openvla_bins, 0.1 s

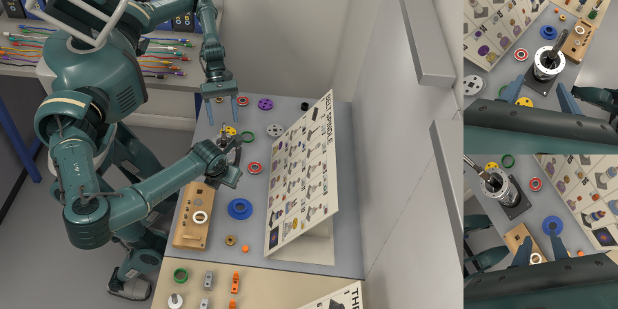R -17 73 1201, 17 33 93, 88 36 -30, 36. L -26 -108 1389, 15 98 15, -97 17 -15, 66. Base. Camera 1103, 1 -65 -76

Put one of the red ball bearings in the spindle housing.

138 122 142 136 125 120 127 130 119 143 132 127 129 124 128 128 128
